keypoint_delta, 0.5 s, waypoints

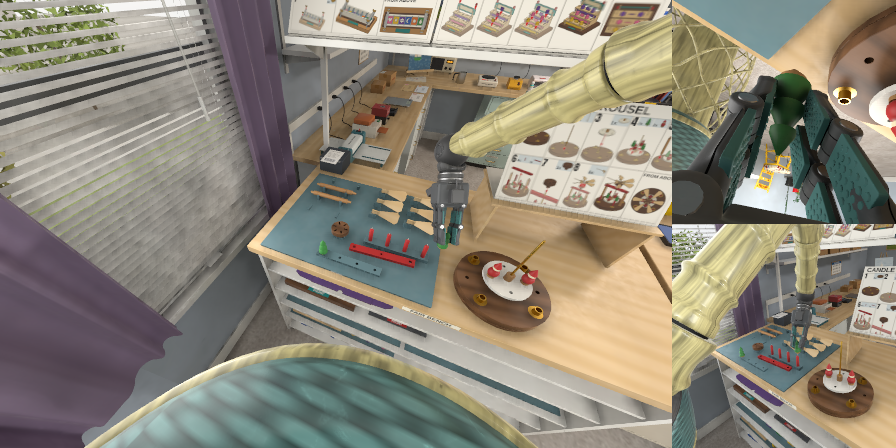R 303 493 424, -1 77 -64, 100 1 -1, 23. Camera 660, 0 72 69, 100 0 0

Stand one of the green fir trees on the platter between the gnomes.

R650505477549500496522500510
